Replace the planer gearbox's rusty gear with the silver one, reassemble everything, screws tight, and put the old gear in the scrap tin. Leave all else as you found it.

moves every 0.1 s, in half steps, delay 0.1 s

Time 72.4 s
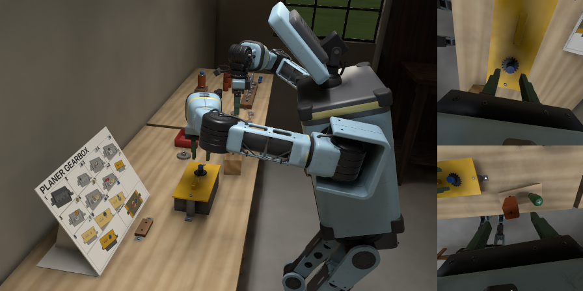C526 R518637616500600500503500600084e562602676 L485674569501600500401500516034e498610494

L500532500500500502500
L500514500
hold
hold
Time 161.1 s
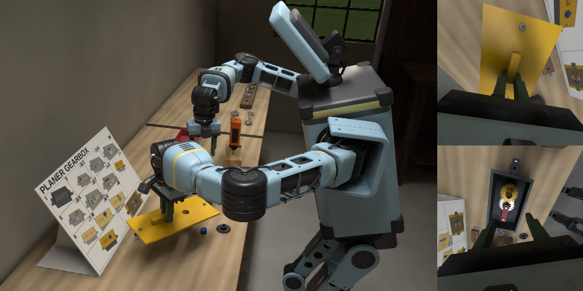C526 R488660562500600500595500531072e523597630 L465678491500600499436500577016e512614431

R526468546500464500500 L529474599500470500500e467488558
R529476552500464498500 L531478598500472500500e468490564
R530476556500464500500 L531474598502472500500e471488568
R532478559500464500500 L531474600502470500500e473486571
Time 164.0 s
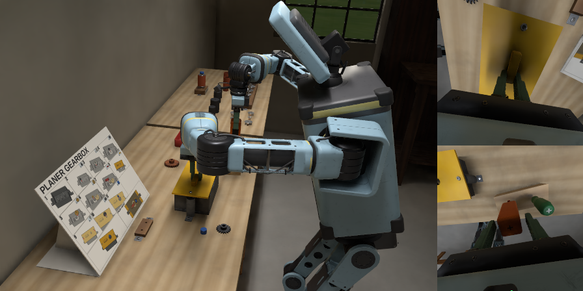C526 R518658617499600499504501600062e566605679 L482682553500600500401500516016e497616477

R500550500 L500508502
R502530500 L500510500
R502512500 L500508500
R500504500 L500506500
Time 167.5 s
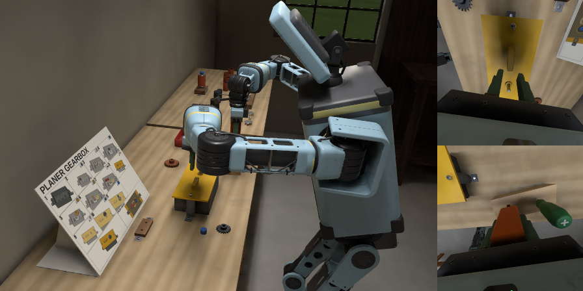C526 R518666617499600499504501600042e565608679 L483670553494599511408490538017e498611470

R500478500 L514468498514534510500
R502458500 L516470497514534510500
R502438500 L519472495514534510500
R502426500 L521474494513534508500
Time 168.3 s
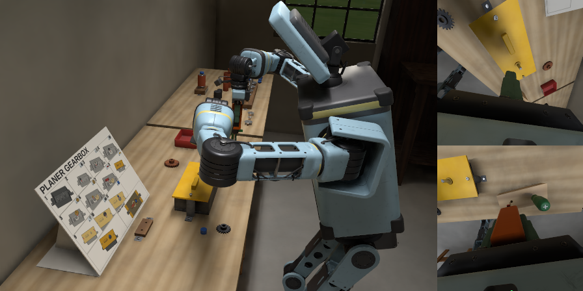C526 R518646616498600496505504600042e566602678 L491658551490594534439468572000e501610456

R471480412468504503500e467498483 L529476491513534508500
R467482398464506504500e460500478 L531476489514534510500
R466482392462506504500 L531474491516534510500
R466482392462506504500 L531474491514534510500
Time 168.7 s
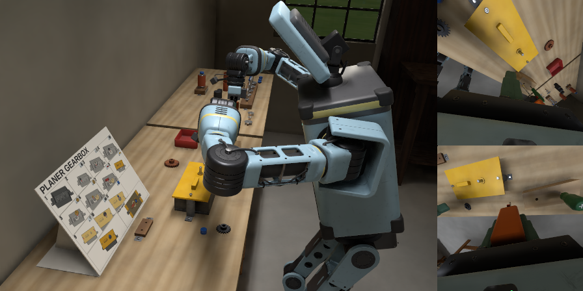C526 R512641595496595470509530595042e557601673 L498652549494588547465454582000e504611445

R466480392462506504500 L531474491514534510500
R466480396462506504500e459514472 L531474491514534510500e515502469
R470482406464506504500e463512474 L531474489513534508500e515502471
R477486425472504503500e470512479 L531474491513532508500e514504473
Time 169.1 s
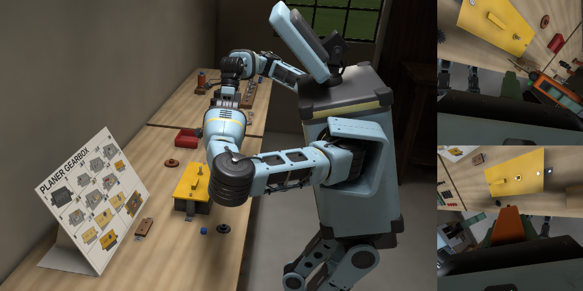C526 R505638575492585449511552585042e549603668 L504647547500583556487445582000e507612440

R484490452482502501500 L529478491512530508500
R490492475490502502500 L523480492512526508500
L515486495507516505500
R502500498498500500500 L510494498502508502500
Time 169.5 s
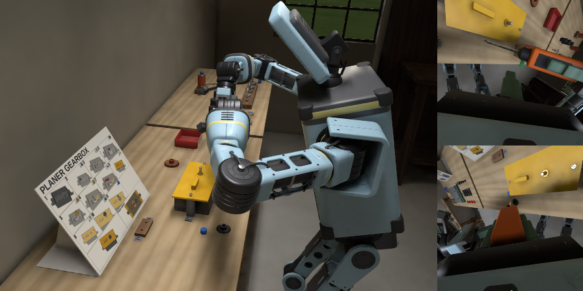C526 R502636563490577437513564576042e544605664 L510642545508577563509437577000e509613435

L504498499
hold
hold
hold
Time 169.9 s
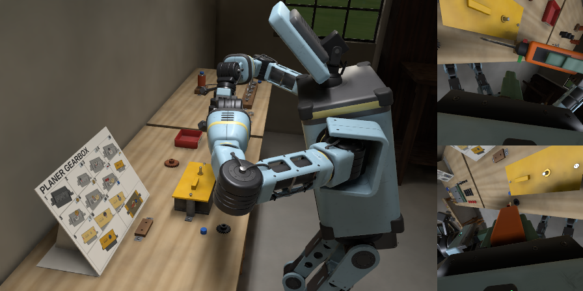C526 R502636563490577437513564576042e544605664 L511641545510577563512436576000e510613435

hold
L502508512
L504516524502502500500
L504524538
L503528544
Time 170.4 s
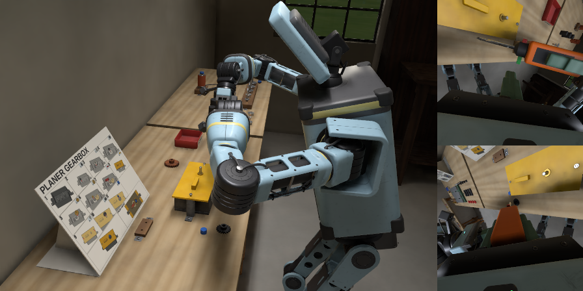C526 R502636563490577437513564576042e544605664 L512643549511576564513435575000e509614437

L493520534
L483510519
L477502508
R500498500 L480500503
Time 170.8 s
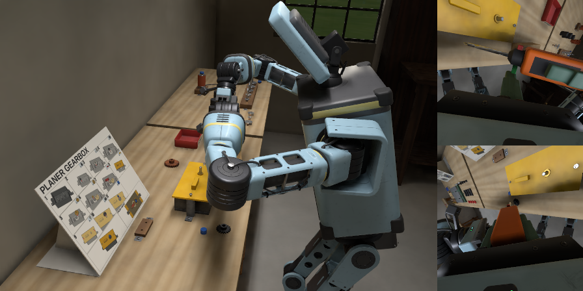C526 R501636563489577437513564576042e544605664 L509647555511576564513435575000e505617444

L486498502
hold
L498500500500500500500
hold
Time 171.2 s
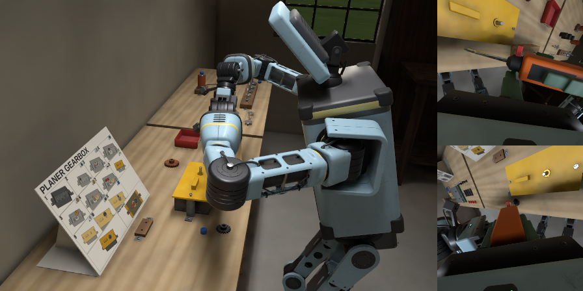C526 R502636563490577437513564576042e544605664 L507647555511576564513435575000e505617444

L500500500
L502500500
L511498494
L520492486
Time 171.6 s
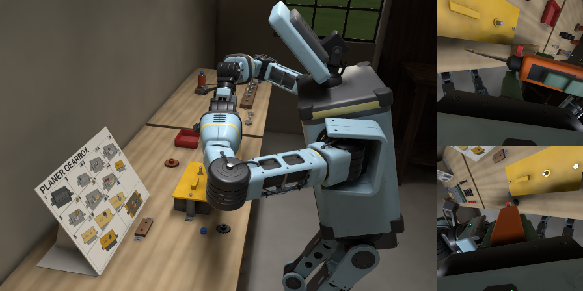C526 R502636563490577437513564576042e544605664 L508647555511576564513435575000e505617444

L515478467
L504466451
L498464450e525480455
R500498498 L499468456
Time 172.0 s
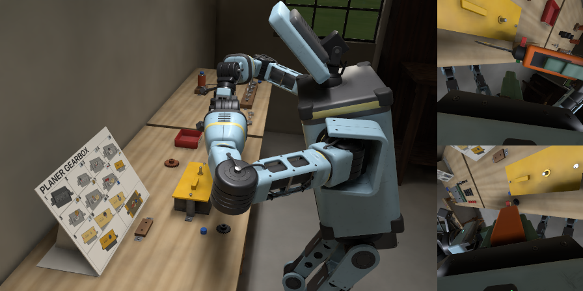C526 R502636563490577437513564576042e544605664 L510641547510576564513435575000e508615438

R494500491504500499500 L503466447
R487500482512498500500 L510464429
R474502464520496499500 L520474415
R465504447528494497500 L528490412
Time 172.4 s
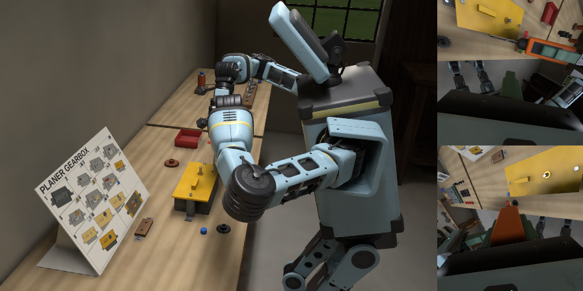C526 R500636560491580441512559580042e541604661 L511634534510576564513435575000e515612427

R461504440534494496500 L525502431
R459504440536494498500 L517504459
R456504443534494498500e453456380 L509504482
R456504443534494498500
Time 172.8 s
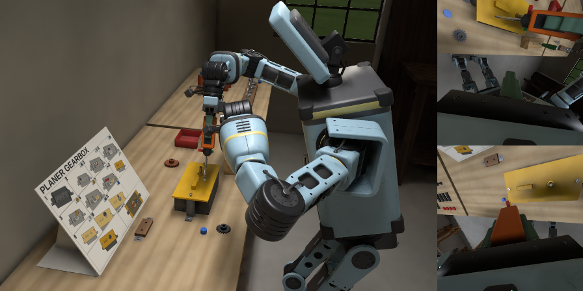C526 R491638547496593463509537592042e528596640 L516634521510576564513435575000e527613415

R457500440534494498500
R460504442534494498500
R466506453530496499500
R476510467524496498500
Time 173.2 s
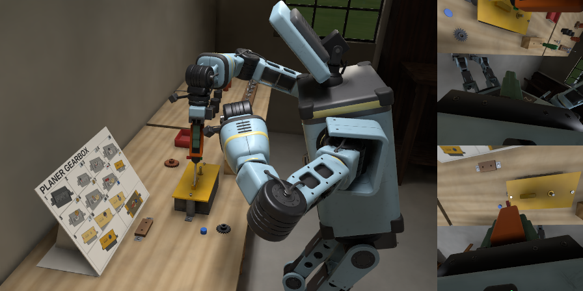C526 R482639535499599488505512599042e522589611 L516634521511576564513435575000e528613414

R487512484516496499500
R495512495510498500500
hold
R498500500
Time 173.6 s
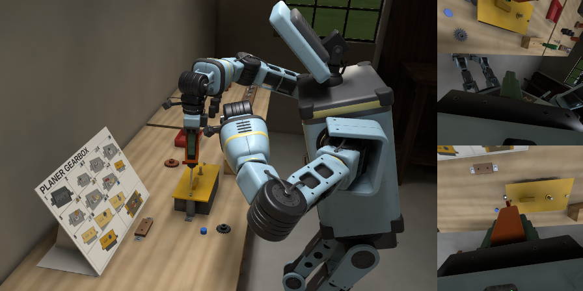C526 R479642531500600499503501600042e521590596 L516634521511576564513435575000e528613414

R500498500500500500500
hold
hold
R500498500
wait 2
R500508502
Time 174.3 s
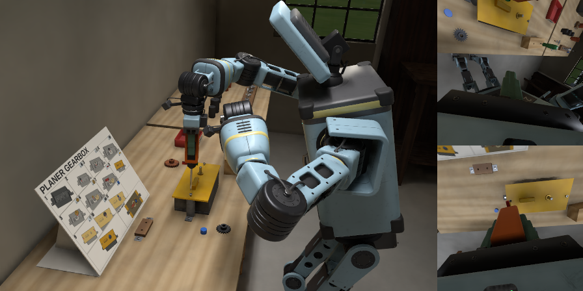C526 R479642531500600500503500600042e521590596 L516634521511576564513435575000e528613414

R500518502
R498522502
R498520502
R500518500
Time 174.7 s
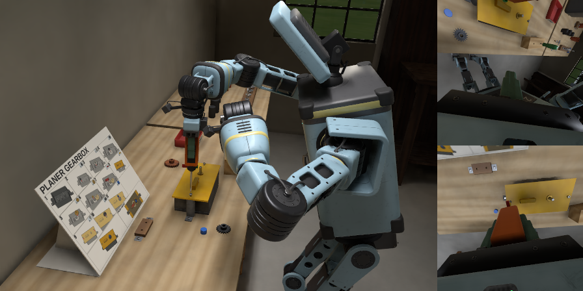C526 R479645532500600499503501600042e521592597 L516634521511576564513435575000e528613414

R500518500
R500520500
hold
hold
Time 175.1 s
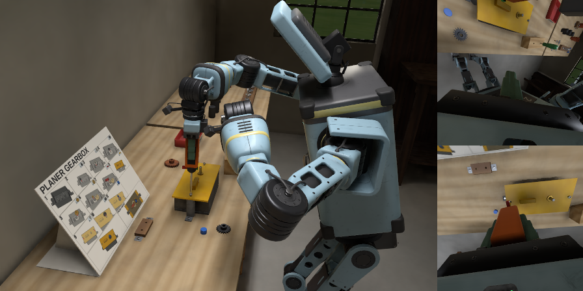C526 R480646532499600499503501600042e521592597 L516634521511576564513435575000e528613414

hold
hold
hold
hold
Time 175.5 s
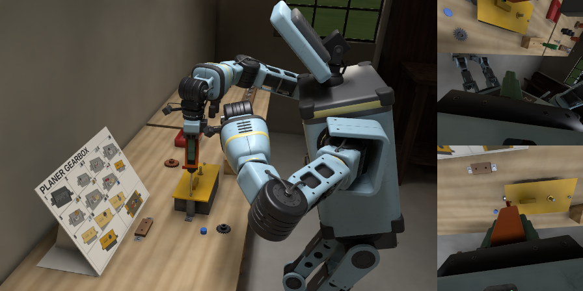C526 R479646532500600499503501600042e521592597 L516634521511576564512435575000e528613414

hold
hold
hold
R498518500
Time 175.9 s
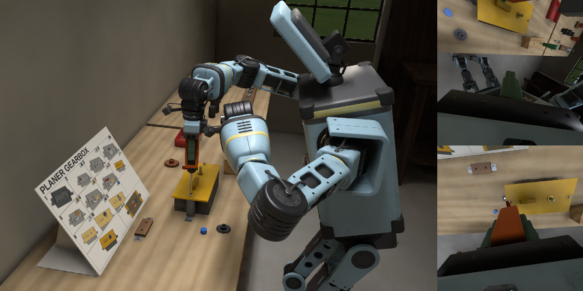C526 R479646532500600499503501600042e521593597 L516634521511576564513435575000e528613414

hold
hold
hold
R498518500
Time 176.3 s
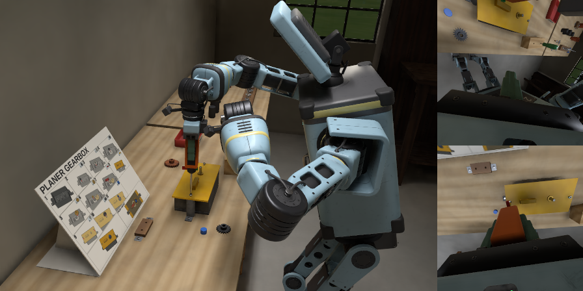C526 R479647532500600499503501600042e521593597 L516634521511576564513435575000e528613414

hold
hold
hold
R498518500
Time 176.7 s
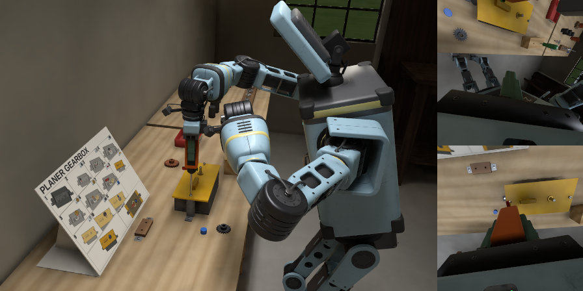C526 R479647532500600499503501600042e520593597 L516634521511576564513435575000e528613414

hold
hold
R500518500
hold
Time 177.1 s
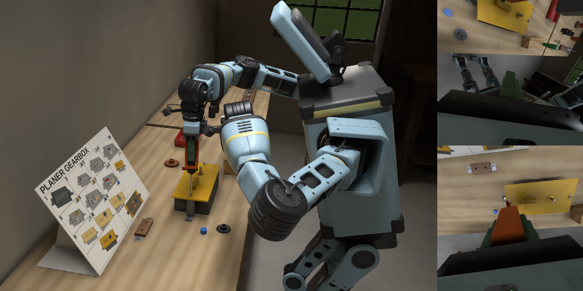C526 R479647532500600499503501600042e520593597 L516634521511576564513435575000e528613414

R498518500
hold
hold
hold
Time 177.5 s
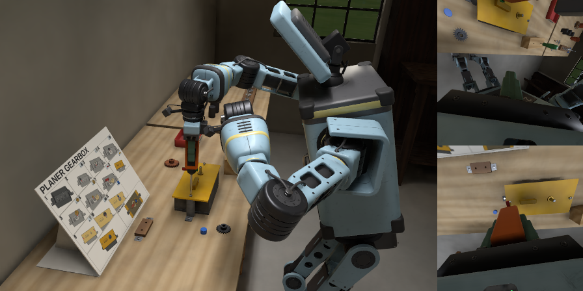C526 R479648532500600499502501600042e520593597 L516634521511576564513435575000e528613414

R498516500
hold
hold
hold
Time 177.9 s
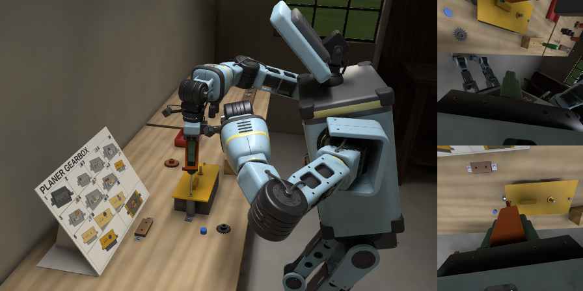C526 R479648532500600500501500600042e520593597 L516634521511576564513435575000e528613414

R498502500
R498488502
R501468508
R504450522
R509442555
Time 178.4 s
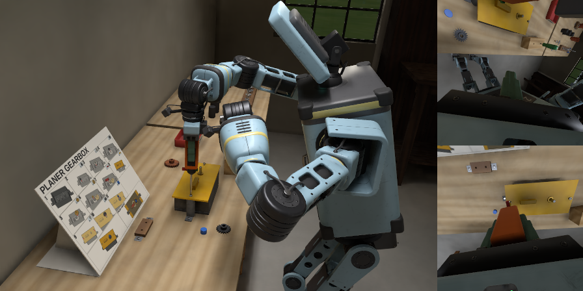C526 R479648532500600499501501600042e520593600 L515634521511576564512435575000e528613414

R517446590e515460579
R523490602e512482595
R517494603
R517490603
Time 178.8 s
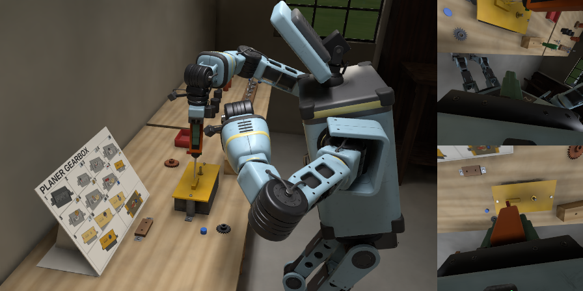C526 R483639551499600499503501600042e524586619 L516634521511576564513435575000e528613414

R520488604
R522488606502500500500
R521492602e538498583
R517504590e537504573
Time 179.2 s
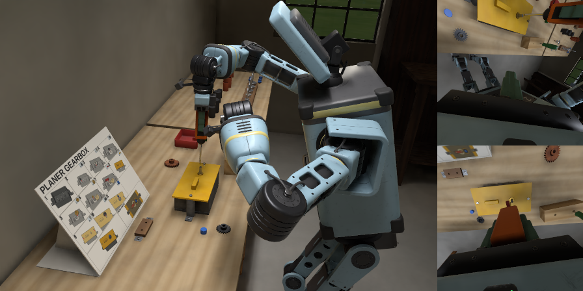C526 R486637571499600500503500600042e529586635 L516634521511576564513435575000e528613414

R512518573e530510558
R507526543
R503520516
R500512502
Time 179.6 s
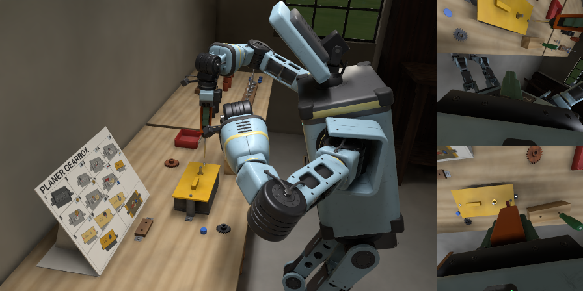C526 R489640586499600500503500600042e535588648 L516634521511576564513435575000e528613414

hold
L500500500
R502500500
hold
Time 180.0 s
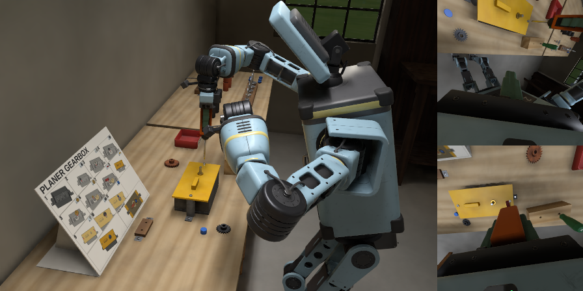C526 R489642587500600500503500600042e535589648 L516634521511576564513435575000e528613414

hold
hold
R500508500
R500518500
R500522500
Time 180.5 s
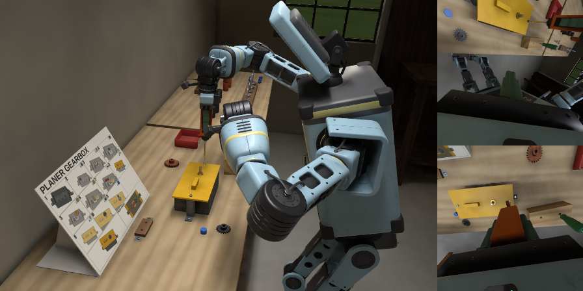C526 R489643587500600500503500600042e535590648 L516634521511576564513435575000e528613414

R500520500
R500518500
R500518500
R500520500
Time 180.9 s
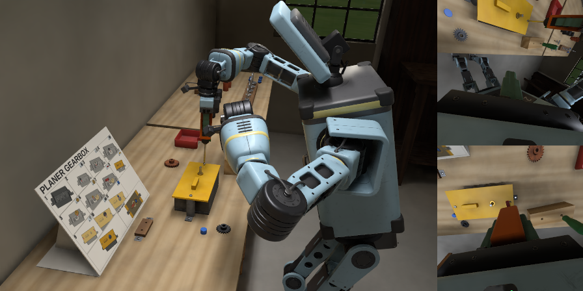C526 R489646587499600500503500600042e535591649 L516634521511576564513435575000e528613414

hold
hold
hold
hold
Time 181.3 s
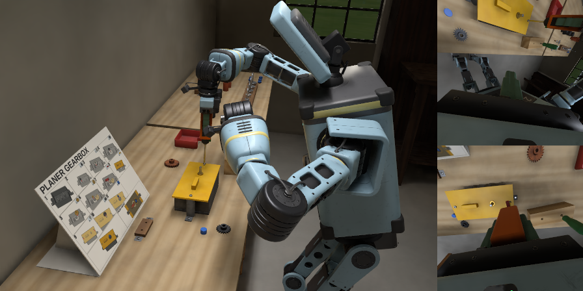C526 R489646586499600501503499600042e535591649 L516634521511576564512435575000e528613414

hold
hold
hold
hold
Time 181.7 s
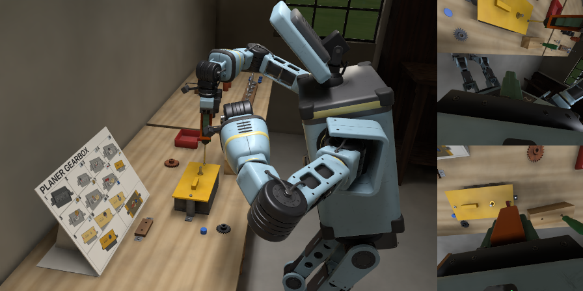C526 R489646586499600501503499600042e535591649 L516634521511576564513435575000e528613414

R500518500
hold
R500518500
hold
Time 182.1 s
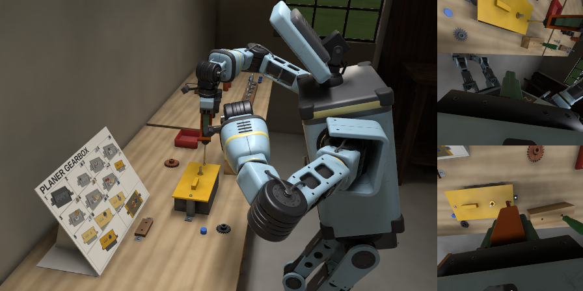C526 R489647586499600501503499600042e534592649 L516634521511576564513435575000e528613414

hold
R500518500
hold
R500518500
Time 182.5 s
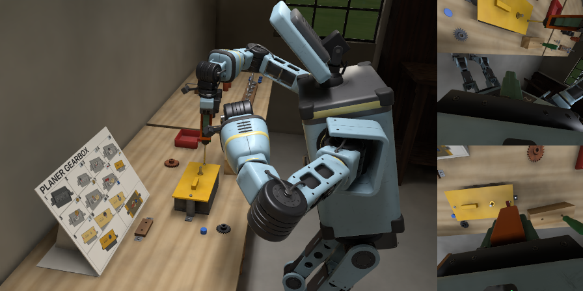C526 R489647586499600501503499600042e534592649 L516634521511576564513435575000e528613414

hold
R500518500
hold
R500518500
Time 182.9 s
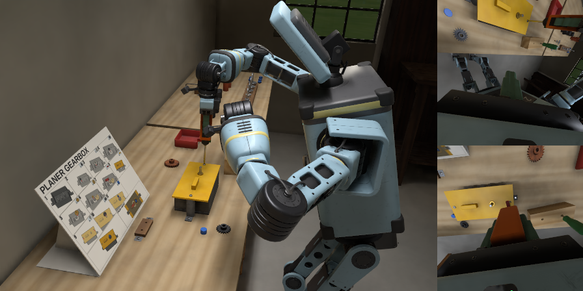C526 R489647586499600501503499600042e534592649 L516634521511576564513435575000e528613414

hold
R500518500
hold
R500516502
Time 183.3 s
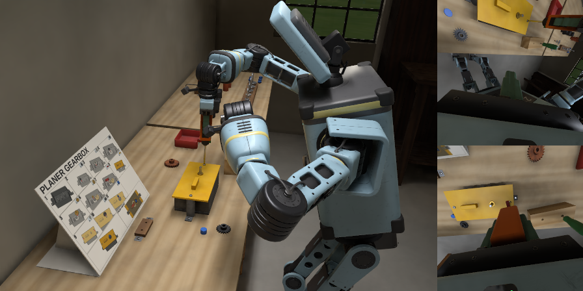C526 R489648586499600501503499600042e534592649 L516634521511576564513435575000e528613414

hold
hold
hold
hold
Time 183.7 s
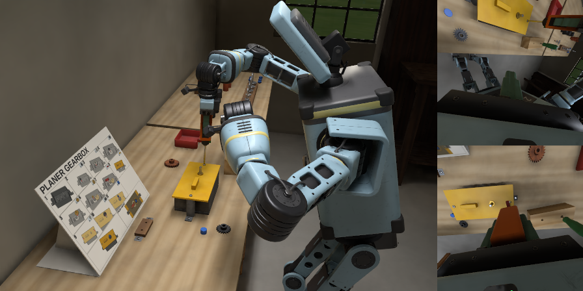C526 R489648586499600501502499600042e534592649 L516634521511576564513435575000e528613414

hold
hold
hold
R500502500 L489502510
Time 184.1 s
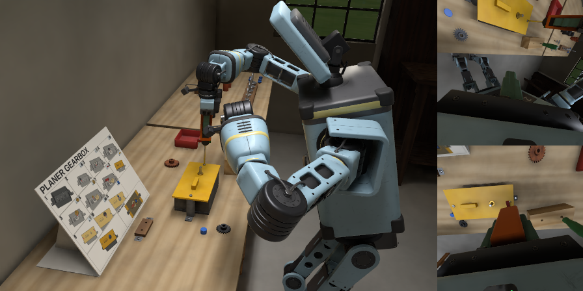C526 R489648586499600501501499600042e534592649 L516634521511576564513435575000e528613414

R500486500498504498500 L477506520
R500472498494506499500 L462508537
R503458493486506500500 L447510549e451498549
R508450485478508502500 L441514559
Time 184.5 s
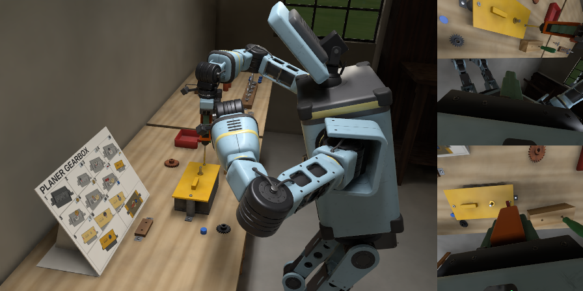C526 R489648587500600500501500600042e535592649 L509635527511576564512435575000e523614418

R511444472470510503500e520490521 L439514561
R521442454458510503500e523500529 L439516561
R527488457462506500500e518526533 L437522559
R523498456464506500500e515528530 L439520557
